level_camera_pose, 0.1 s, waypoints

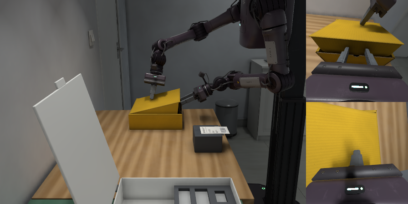R -20 432 1502, -20 89 -41, -98 -17 11, 0. L 142 448 1469, -90 43 7, 8 0 100, 50. Base. Camera 554, -1 29 96, 100 3 0
R495608625480589459402483511000 L535612617410543507508500600050 B500500500

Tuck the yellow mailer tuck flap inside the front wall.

R495609626481589459402484511000 L537612617410542508509500600050
